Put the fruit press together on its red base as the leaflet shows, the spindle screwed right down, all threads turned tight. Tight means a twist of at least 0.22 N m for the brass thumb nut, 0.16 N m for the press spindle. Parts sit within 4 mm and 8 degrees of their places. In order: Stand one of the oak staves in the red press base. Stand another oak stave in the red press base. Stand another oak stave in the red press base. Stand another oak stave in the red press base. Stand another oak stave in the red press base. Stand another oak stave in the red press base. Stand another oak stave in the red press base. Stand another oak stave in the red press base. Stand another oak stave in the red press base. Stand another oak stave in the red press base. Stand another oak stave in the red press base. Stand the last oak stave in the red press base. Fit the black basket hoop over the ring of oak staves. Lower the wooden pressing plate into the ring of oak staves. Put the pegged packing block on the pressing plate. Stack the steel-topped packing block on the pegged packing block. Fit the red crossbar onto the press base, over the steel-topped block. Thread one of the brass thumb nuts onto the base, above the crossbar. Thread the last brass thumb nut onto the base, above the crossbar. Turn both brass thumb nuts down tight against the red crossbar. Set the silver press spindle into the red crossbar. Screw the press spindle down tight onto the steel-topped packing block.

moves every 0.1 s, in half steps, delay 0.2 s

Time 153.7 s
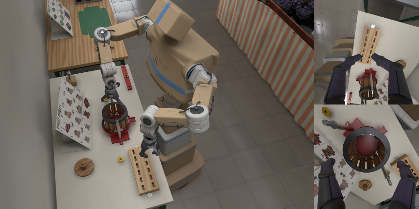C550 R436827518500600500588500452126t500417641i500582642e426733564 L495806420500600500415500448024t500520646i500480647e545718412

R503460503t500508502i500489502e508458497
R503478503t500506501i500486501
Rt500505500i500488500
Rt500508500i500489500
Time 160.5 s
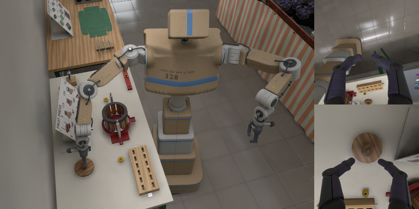C550 R396860439488599497476500597057t500463646i500537647e415751481 L629806445500600500504500400024t500520646i500480647e660718485

R495498502499498502500
R501496503
hold
R504498501i500499500
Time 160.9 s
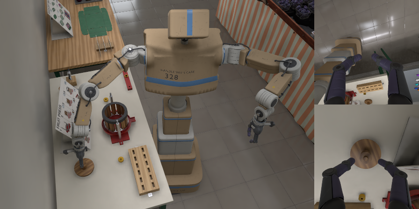C550 R392861439487599497472500596057t500463646i500537647e417753480 L629806445500600500504500400024t500520646i500480647e660718485

R504506501t500505500i500492499
R506518502t500501500i500499500
R506528502t500507499i500490498
R504530501t500499500i500502500
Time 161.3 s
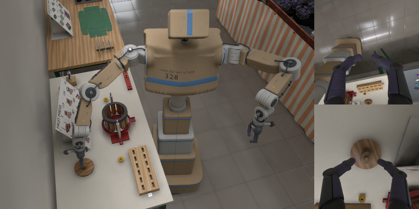C550 R393862439487599496472500596051t500465646i500533646e417754480 L629806445500600500504500400024t500520646i500480647e660718485

R501526503
R500518504t500504501i500497501
R501514503t500504501i500496501
R501512503t500505500
